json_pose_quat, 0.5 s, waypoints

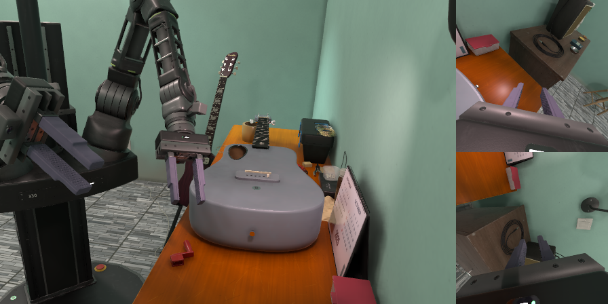R 684 -62 1072, 81 39 -43, 28 39 88, 30. L 560 162 922, 70 -28 -65, -22 -96 18, 44. Camera 1132 -165 1265, -75 56 -34, 58 81 4
{"right": {"position": [0.684, -0.062, 1.072], "rotation": [0.334, 0.364, 0.763, 0.418], "gripper": 0.030}, "left": {"position": [0.560, 0.162, 0.922], "rotation": [0.127, 0.906, -0.068, 0.397], "gripper": 0.044}}

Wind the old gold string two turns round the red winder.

{"right": {"position": [0.683, -0.061, 1.071], "rotation": [0.334, 0.364, 0.763, 0.417]}, "left": {"position": [0.548, 0.144, 0.859], "rotation": [-0.006, 0.974, -0.141, 0.177]}}
